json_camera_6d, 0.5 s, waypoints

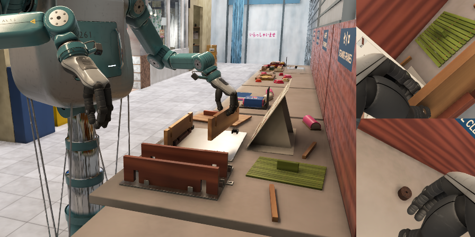R -175 3 739, 0 97 24, 66 18 -73, 25, tips 15 27 124, 21 67 125, 4 67 125. L 188 -25 1370, 0 97 24, -89 -11 44, 10, tips 15 -34 124, 21 -59 125, 4 -59 125. Base. Camera 456, 0 -97 -25
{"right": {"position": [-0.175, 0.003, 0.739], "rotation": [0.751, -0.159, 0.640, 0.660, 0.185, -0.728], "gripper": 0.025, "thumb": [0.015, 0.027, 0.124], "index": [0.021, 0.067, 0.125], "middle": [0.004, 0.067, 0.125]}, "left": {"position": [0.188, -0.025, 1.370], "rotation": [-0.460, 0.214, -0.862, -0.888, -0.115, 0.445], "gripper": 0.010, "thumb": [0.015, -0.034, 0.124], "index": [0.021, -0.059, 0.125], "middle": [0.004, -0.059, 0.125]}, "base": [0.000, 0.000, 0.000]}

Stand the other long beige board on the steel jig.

{"right": {"position": [-0.175, 0.003, 0.739], "rotation": [0.751, -0.159, 0.641, 0.660, 0.185, -0.728], "gripper": 0.025, "thumb": [0.015, 0.027, 0.124], "index": [0.021, 0.067, 0.125], "middle": [0.004, 0.067, 0.125]}, "left": {"position": [0.209, 0.013, 1.415], "rotation": [-0.326, 0.233, -0.916, -0.945, -0.085, 0.314], "gripper": 0.000, "thumb": [0.016, -0.050, 0.119], "index": [0.021, -0.048, 0.122], "middle": [0.004, -0.055, 0.123]}, "base": [0.000, 0.001, 0.000]}
